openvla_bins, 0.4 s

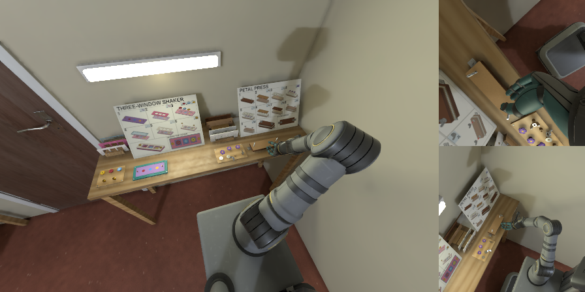R 283 -5 823, -30 -49 82, 13 83 54, 17, tips 13 25 105, 18 54 106, 3 55 105. Base. Camera 1542, 0 -62 -79

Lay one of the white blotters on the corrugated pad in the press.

111 122 119 142 124 72 56 128 128 128 128 128 128 128 128 128 128 128 128
